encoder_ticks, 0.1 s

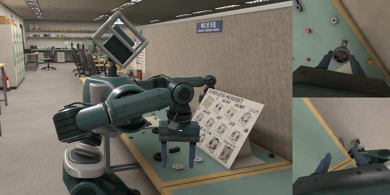R joints 84 138 -64 128 -72 105 -76, 117 -500 174, -1 0 -100, -94 35 1, 66. L joints 90 15 -82 35 -96 94 57, 643 207 84, 0 -1 -100, 61 -80 0, 55. Torso joints 274. Base. Camera -191 -1155 517, 30 93 -21, 95 -31 0
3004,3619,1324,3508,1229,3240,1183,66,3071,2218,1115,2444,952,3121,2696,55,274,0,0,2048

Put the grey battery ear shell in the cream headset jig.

3000,3620,1327,3507,1231,3239,1182,66,3074,2218,1106,2443,961,3118,2696,45,294,0,0,2048
